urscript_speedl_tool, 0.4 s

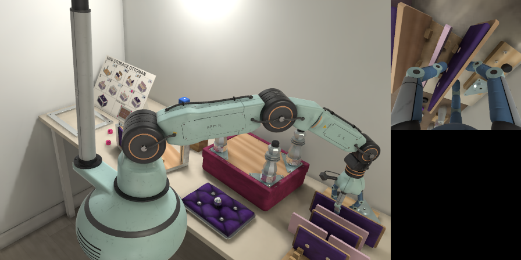R 572 803 873, 0 100 0, 70 0 72, 40, tips 0 -28 147, 24 14 147, -24 14 146. Base. Camera 903, 3 51 86, 100 -6 0

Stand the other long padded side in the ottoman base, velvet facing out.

speedl(in_tool([0.000, 0.000, 0.000, 0.00, 0.00, 0.00]), a=5)
rq_move(212)
set_thumb([0.000, 0.034, 0.000])
set_index([-0.016, -0.010, 0.000])
set_middle([0.015, -0.010, 0.000])
set_base([0.000, 0.000, 0.000])
